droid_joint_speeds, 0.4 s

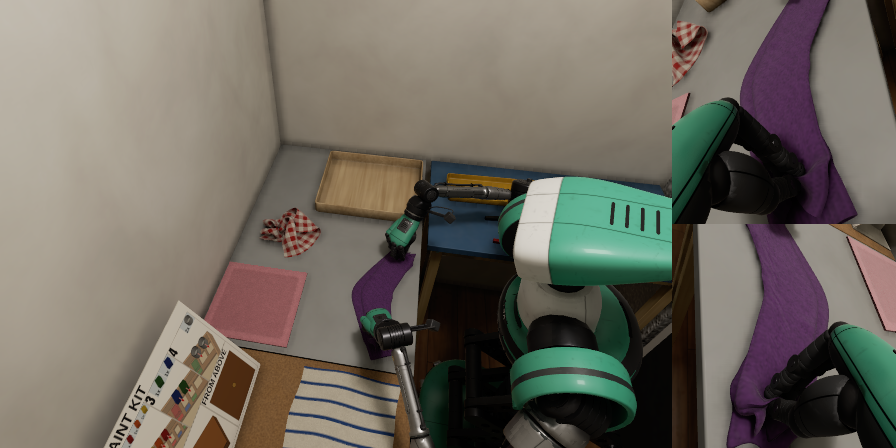R joints -14 59 22 129 85 -73 -35, 381 -281 821, -1 -1 -100, 54 84 -1, 0, tips 14 39 125, 23 50 125, 6 50 125, -10 43 56, -22 41 51. L joints 50 38 -52 124 57 -73 1, 408 6 820, -1 0 -100, -41 91 1, 0, tips 14 -38 125, 24 -47 125, 6 -52 126, -10 -43 56, -22 -42 51. Torso joints 186. Base. Camera 415 575 1861, 14 -67 -73, -98 -20 0

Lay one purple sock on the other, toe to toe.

[-0.04, -0.03, 0.05, 0.00, 0.01, -0.02, -0.04, 0.63, -0.013, -0.147, 0.047, 0.015, 0.099, 0.023, 0.004, 0.103, 0.025, 0.002, -0.005, 0.024, 0.002, -0.006, 0.019, -0.02, 0.04, 0.01, 0.03, 0.01, 0.01, -0.01, 0.63, -0.011, 0.147, 0.046, 0.016, -0.104, 0.022, 0.000, -0.091, 0.022, 0.001, 0.004, 0.024, 0.001, 0.006, 0.020, 0.000, 0.000, 0.000, 0.000]
